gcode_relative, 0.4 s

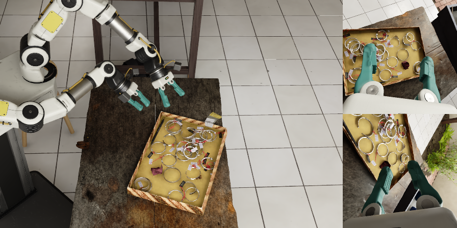R 424 367 239, 69 31 -66, 60 27 75, 26. L 531 418 310, 74 -1 -68, 5 -100 8, 72. Camera 1279 -539 1487, -43 54 -72, 75 66 5

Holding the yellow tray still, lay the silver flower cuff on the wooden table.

T1 G91 G1 X0.4 Y-0.2 Z-0.1
T2 G91 G1 X48.6 Y-26.6 Z-23.7 A3.0 B2.0 C2.3 S72.0
